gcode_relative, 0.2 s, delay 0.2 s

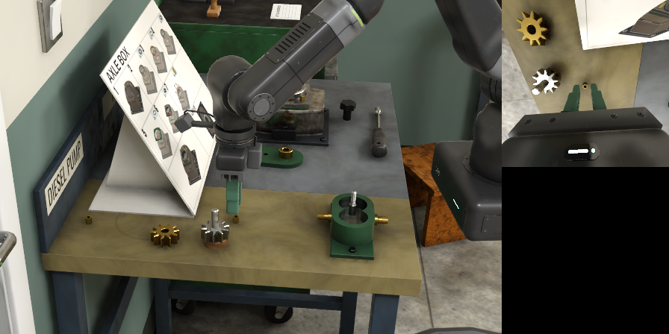R 599 134 890, 0 0 -100, -19 -98 0, 21. Base. Camera 663 1307 1608, -7 -87 -48, -100 7 2

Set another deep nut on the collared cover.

G91 G1 X-0.3 Y0.3 Z-6.0
